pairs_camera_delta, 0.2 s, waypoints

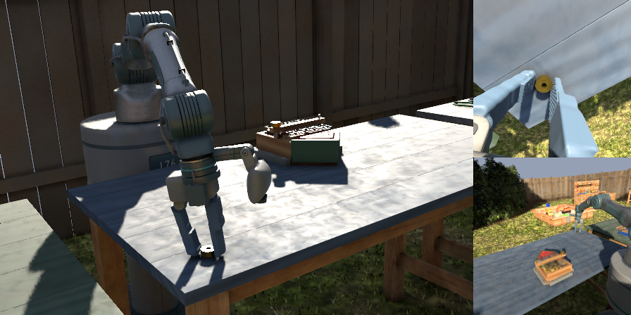R -38 164 939, 18 95 24, 96 -12 -26, 30. Base. Camera 1191, -5 -96 -28

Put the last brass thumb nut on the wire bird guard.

position x=+0 y=+0 z=+0 rotation rx=+0.0 ry=+0.0 rz=+0.0 grip=-30 | base forward=+0 left=+0 turn_left=+0.0
